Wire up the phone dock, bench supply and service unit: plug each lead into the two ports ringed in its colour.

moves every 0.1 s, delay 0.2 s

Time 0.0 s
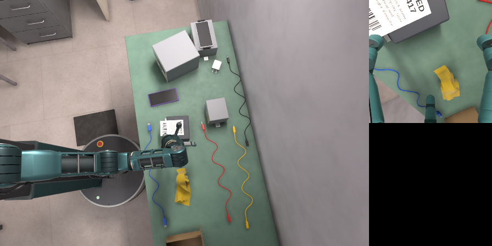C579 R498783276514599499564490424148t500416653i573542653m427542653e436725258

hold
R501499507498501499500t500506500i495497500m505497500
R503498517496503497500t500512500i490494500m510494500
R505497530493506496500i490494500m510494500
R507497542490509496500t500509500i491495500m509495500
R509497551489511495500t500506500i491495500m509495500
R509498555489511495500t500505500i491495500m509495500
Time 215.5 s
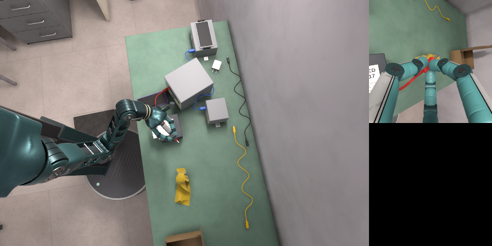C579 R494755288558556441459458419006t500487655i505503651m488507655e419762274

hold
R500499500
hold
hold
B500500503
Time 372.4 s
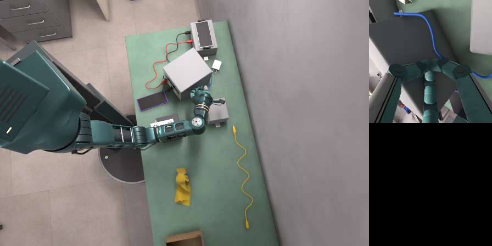C579 R526787348489573567443551435000t500494652i505503652m495503652e458755285

R510499509494495502500t500537469i459476451m542476449
R510499509494496502500t500532475i464479461m538478459
R511500508495496502500t500527480i469482470m533481468
R510505507495496501500t500521485i475486478m527485476
R507509507496497501500t500515490i482490485m520489484
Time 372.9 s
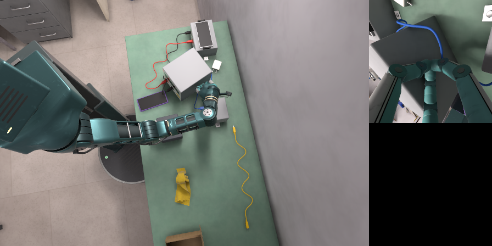C579 R532787353480579558447541426000t500494652i505503652m495503652e470748290

R504512504498498501500t500508494i490494492m512493491
R502513502499499500500t500501498i498499498m503498498
R500514501t500501499i499499499m502499499
R500512501t500509495i490494493m512493492
R500507500t500525484i471483475m531482473
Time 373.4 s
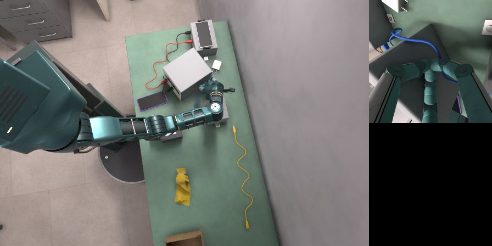C579 R535792355475582552451535421000t500492651i507504651m494503652e478742294

Rt500498500i502501501m500500501
R500501500499500500500t500500501i500500502m502499501
hold
Ri497499500m505497499
Rt500504500i496497500
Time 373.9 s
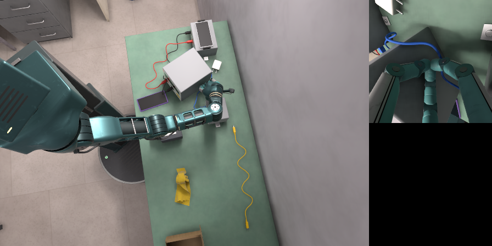C579 R535795355475582552451535420000t500491652i508504652m493504653e478742294

R498499502501500500500t500505499i495497499m506497498
R496499505t500506499i494497499
R494500506t500507499i493496498
R494501506t500508498i493496497m507496496
R492502507t500522487i473484479m528484479
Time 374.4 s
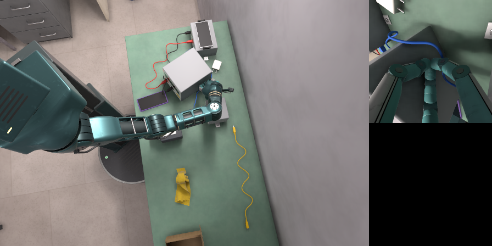C579 R534795357476582552451535421000t500492654i507504655m494504655e478742294

R489502509t500536472i458475455m543475455
R487503510t500542461i452472438m548472437
R486504512i453473439m548473438
R482504514i453473440m547473439
R479504515t500541463
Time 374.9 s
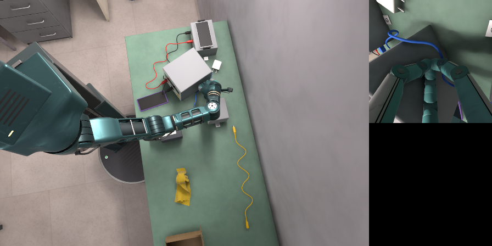C579 R534795357477582552450536421000t500494653i505503654m496503654e475744294

R477504516
R474504517
R498499502500500500500 B500500500
Rm546473440
hold
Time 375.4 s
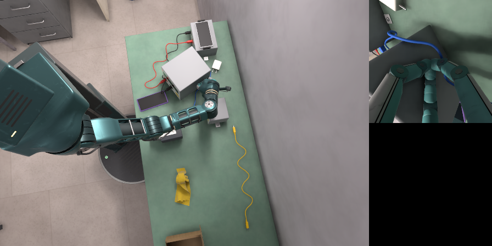C579 R532795358479583552450536422000t500494653i505503654m496502653e472746295

R498500499
hold
R499501499
R500500500
hold
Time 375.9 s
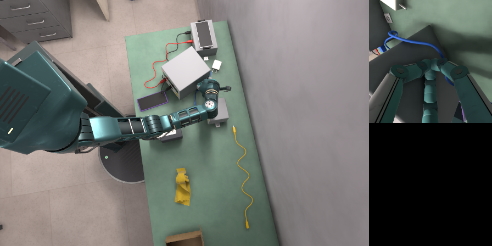C579 R532795358478583552450536421000t500494653i505503654m495503654e473745295

hold
R500500500
hold
R499500501
hold
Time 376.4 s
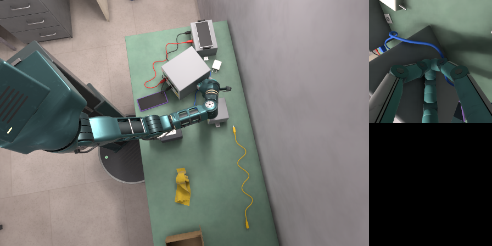C579 R532795358479583552450536421000t500494653i505503654m495503654e473745294

hold
hold
hold
hold
hold
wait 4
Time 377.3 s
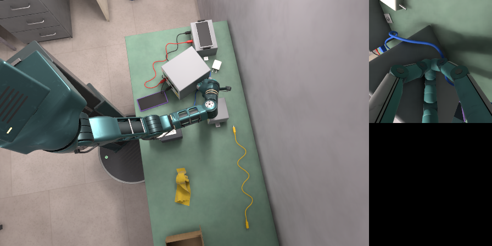C579 R532795358479583552450536421000t500494653i505503654m495503654e473745294

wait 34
R500499500
Re499507500
Re499512500
Re499515500
Re500515500
R500499500e500517500
Re500519500
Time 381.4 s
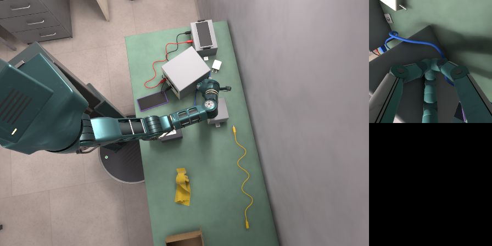C579 R532795358479583552450536421000t500494653i505503654m495503654e473749294

Re501520501
Re502520501
Re503519501
Re503518501
Re503518501
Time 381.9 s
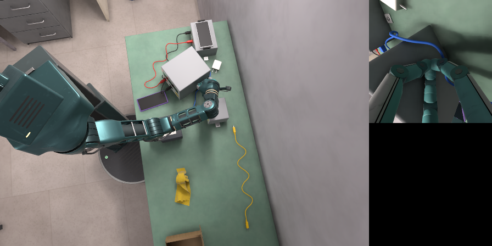C579 R532795358479583552450536421000t500494653i505503654m495503654e473760294

R500500500e504518501
Re504516501
R500500500e503513501
Re503510501
R500501500e502508501
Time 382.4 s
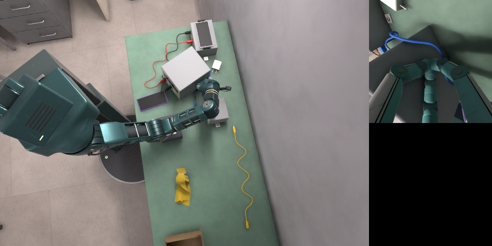C579 R532795358479583552450536421000t500494653i505503654m495503654e474769295

Re502506501
hold
hold
hold
R500501500501497501500
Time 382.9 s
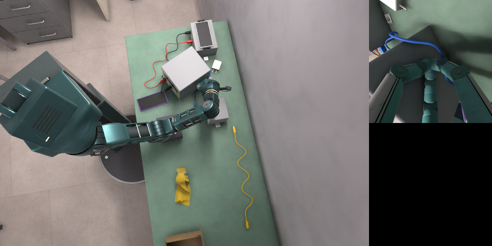C579 R532795358479583552450536421000t500494653i505503654m495503654e476773295

R500501500502494501500
R501501499502493501500
R501501499502492502500
R501501500503492502500
R501501500503492502500
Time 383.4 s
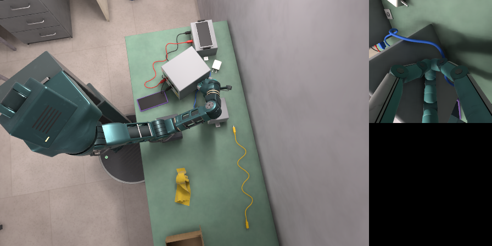C579 R532795358474581552455537419000t500494653i505503654m495503654e478771295

R500502500503492502500
R500501500503492502500
R501501500503492502500
R501501500503491502500
R501501500503492502500
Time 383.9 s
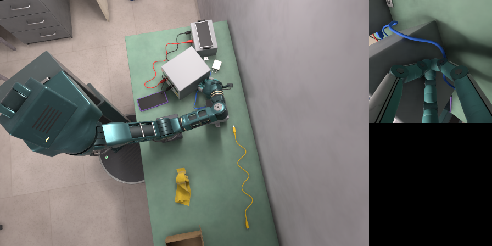C579 R532796358463577551466540415000t500494653i505503654m495503654e484766296

R500500500502493502500
R499500501501495501500
R497500502501497501500
R495501504
R493501505
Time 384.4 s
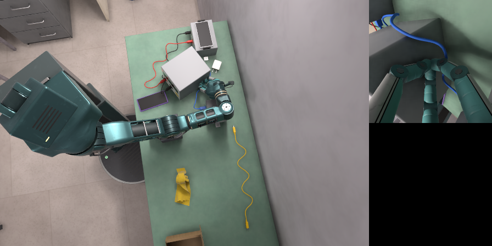C579 R532796358454574549476543413000t500495653i505503654m495503654e491757297

R491501506
R489502507t500540464
R487502508
R484503510
R482503511t500540465
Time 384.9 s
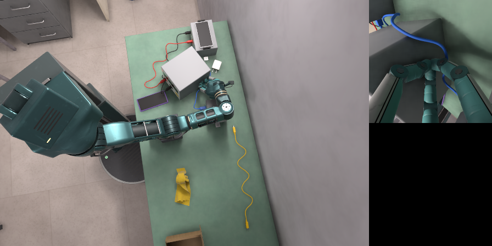C579 R532796359454574550476544413000t500495652i505503654m495503654e490758297

R479503512
R478503513
R476503513
R475503514
R474503515
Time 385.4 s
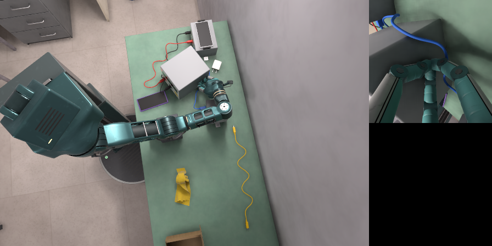C579 R531796359455574550476544414000t500495652i505503654m495503654e488761297

R473503515
R473503515
hold
hold
hold
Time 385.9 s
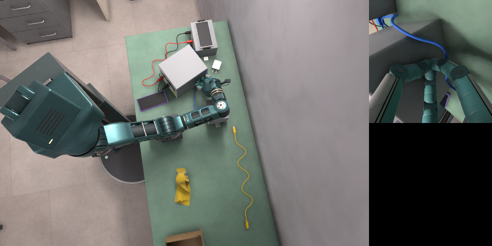C579 R528796361456574550476544414000t500496652i505503654m495503654e485764298

R482503510
R483503509
hold
hold
hold
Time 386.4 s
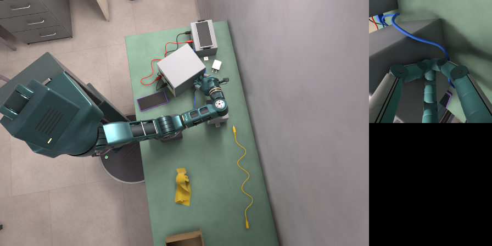C579 R526796362455574550476544413000t500495652i505503654m495503654e484764298

hold
hold
R490503505
hold
hold
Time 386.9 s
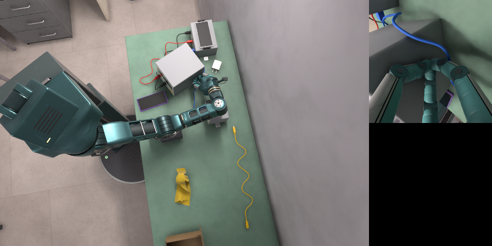C579 R525796363454574550477544413000t500495652i505503654m495503654e484765299

hold
R494503503
hold
hold
hold
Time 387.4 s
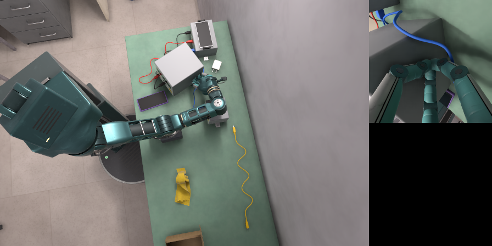C579 R524796364453573550477544413000t500495652i505503654m495503654e484765299

hold
R497502502
hold
hold
hold
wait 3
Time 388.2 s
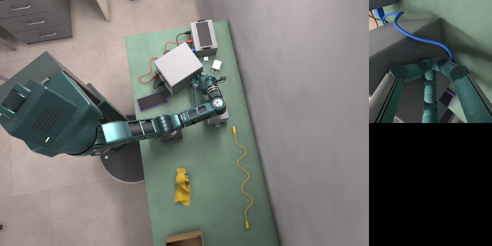C579 R523796364453573549477544413000t500495652i505503654m495503654e484765299

hold
hold
hold
hold
hold
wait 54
